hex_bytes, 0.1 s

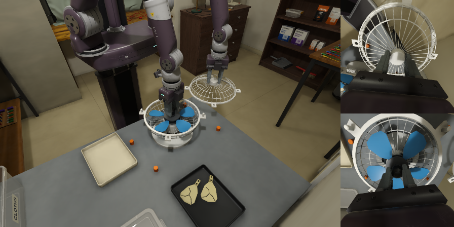R -3 495 558, -1 100 1, 65 0 76, 29. L 208 485 770, -1 100 0, 99 1 -11, 41. Base. Camera 632, -1 68 74, 100 2 0

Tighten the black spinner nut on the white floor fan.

7F97F980080C7EDA33FFF800800800800800800AB8800800800
